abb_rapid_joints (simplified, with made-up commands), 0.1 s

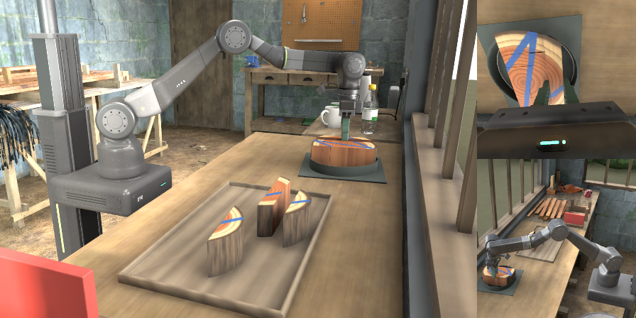R joints -30 63 32 0 85 23, 716 300 91, 0 0 -100, -12 99 0, 27. Torso joints 399. Base. Camera 861 -1008 402, -35 89 -29, 93 37 0
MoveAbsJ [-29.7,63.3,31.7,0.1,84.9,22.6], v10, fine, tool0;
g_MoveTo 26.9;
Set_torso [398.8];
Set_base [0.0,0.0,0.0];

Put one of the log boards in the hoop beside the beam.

MoveAbsJ [-29.7,63.5,31.5,0.0,85.0,22.7], v20, fine, tool0;
g_MoveTo 0.0;
Set_base [0.0,-0.1,0.0];
